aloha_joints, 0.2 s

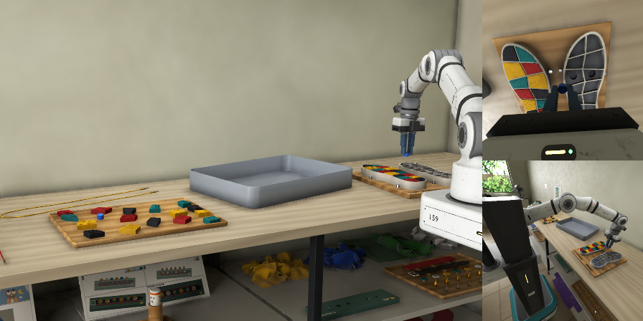R joints 120 62 49 1 69 -22, -299 -638 112, 1 -1 -100, -99 13 -1, 18. Torso joints 507. Base. Camera 1292 1014 492, -47 -86 -19, -88 48 1
[2.086, 1.083, 0.849, 0.011, 1.205, -0.390, 0.16, 0.507, 0.000, 0.000, 0.000]

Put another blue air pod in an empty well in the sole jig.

[2.112, 1.152, 0.772, 0.003, 1.213, -0.405, 0.12, 0.507, 0.000, 0.000, 0.000]
